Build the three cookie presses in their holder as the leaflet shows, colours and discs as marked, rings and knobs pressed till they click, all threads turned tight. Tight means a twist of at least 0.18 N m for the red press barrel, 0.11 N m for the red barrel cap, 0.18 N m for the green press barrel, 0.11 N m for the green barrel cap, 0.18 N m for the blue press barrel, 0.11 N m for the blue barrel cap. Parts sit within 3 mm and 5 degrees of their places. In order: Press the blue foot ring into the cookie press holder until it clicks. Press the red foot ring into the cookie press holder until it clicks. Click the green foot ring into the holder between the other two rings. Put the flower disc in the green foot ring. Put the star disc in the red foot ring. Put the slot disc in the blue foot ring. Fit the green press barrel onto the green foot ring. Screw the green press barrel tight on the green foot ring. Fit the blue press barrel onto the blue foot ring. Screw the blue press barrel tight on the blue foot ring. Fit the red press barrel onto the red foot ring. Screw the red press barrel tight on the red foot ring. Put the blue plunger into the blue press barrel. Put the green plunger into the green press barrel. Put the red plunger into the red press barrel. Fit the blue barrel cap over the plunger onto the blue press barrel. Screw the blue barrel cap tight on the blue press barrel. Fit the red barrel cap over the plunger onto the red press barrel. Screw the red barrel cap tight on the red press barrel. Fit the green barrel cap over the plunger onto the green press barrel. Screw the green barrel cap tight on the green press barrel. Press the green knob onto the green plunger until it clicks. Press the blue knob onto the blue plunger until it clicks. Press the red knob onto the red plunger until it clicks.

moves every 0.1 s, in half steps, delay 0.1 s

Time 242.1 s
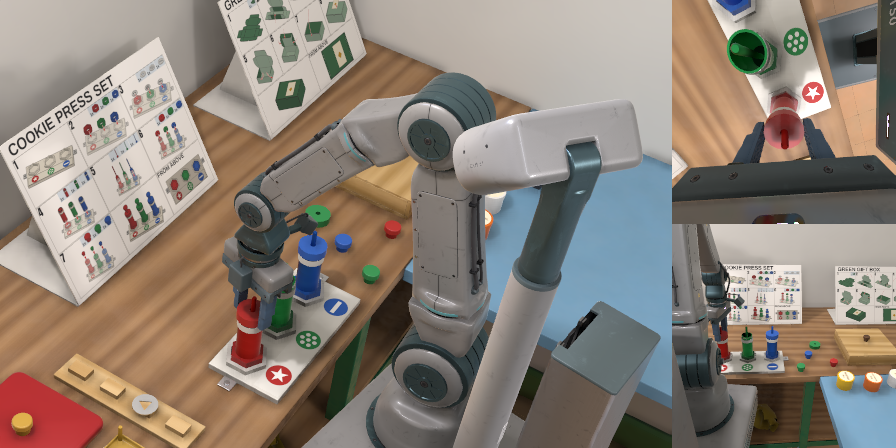C540 R509813553501600499555499416048e559689523

R500506500500600500500
R500506500500600500500
R500504500500580500500
R500504500500544500500
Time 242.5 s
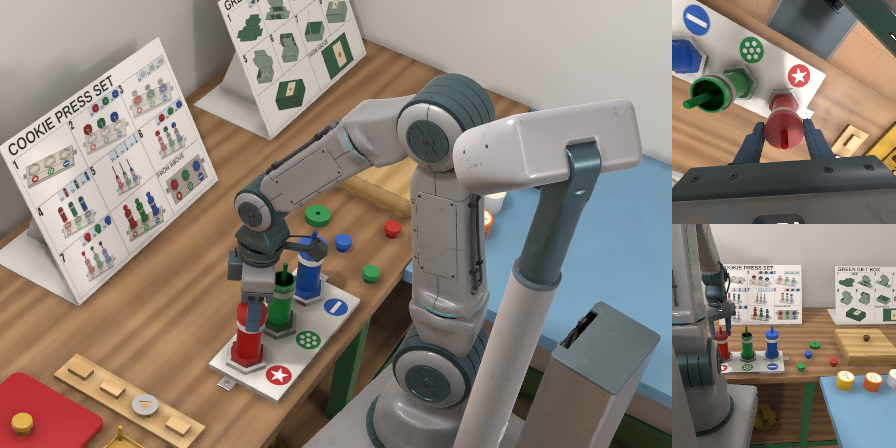C540 R509813553501600499497499400048e559689522

hold
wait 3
R500500500
hold
R500498500
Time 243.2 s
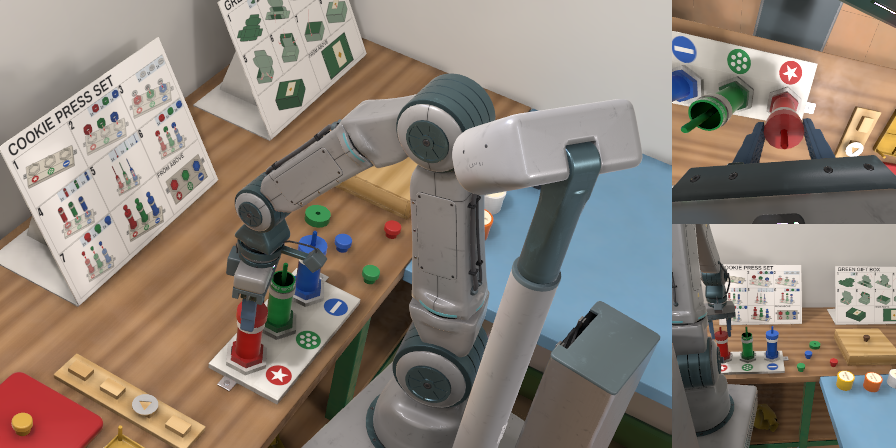C540 R509813553500600499479499402048e559689522

hold
hold
R500496500
hold
hold
R500494500
hold
R500500500500500500500
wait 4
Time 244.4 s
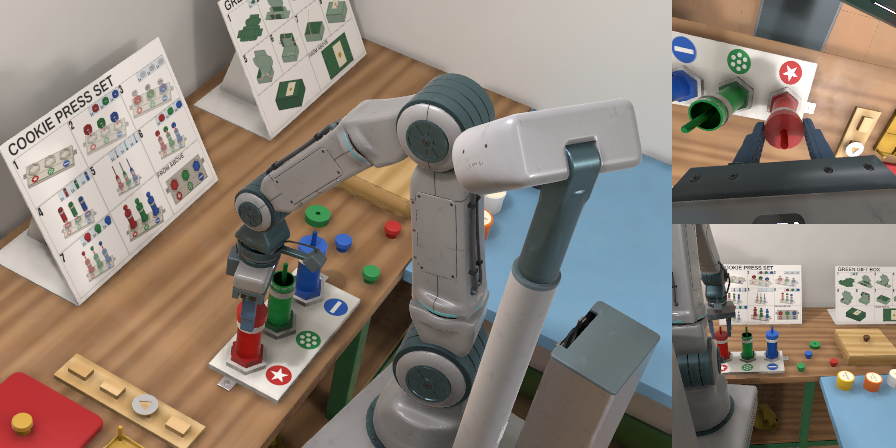C540 R509813553500600499479499402048e559689522

hold
R500500500500500500513
hold
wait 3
R500492500
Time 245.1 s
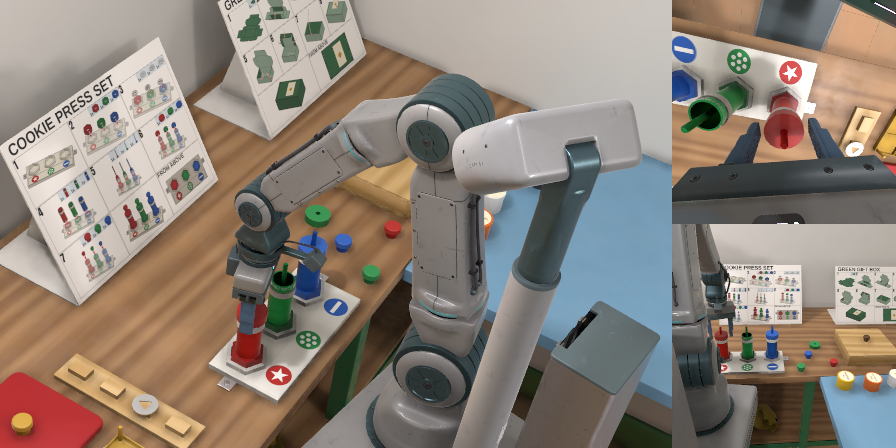C540 R509813553500600499479499402061e559689522

R500482500
R501460503500496500500
R502442510500490500500
R511432535500476500500
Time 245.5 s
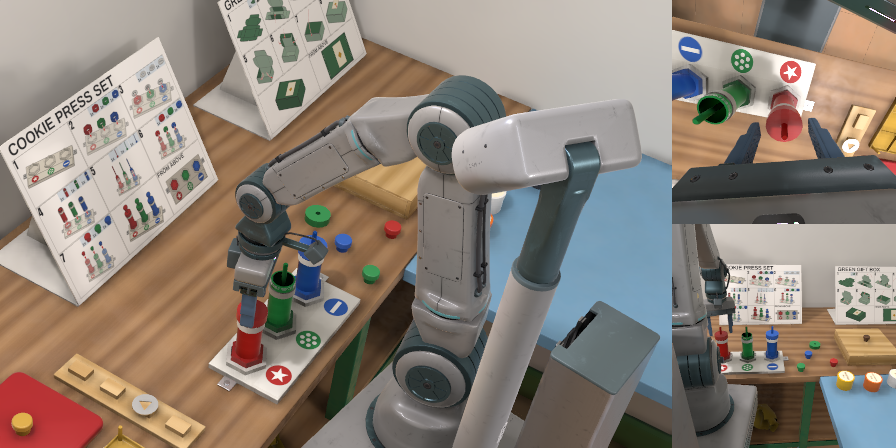C540 R509806554500600499482499402061e565688520

R520434567500462500504
R529448597500446500500
R535464617500434500504
R540482627501422498500
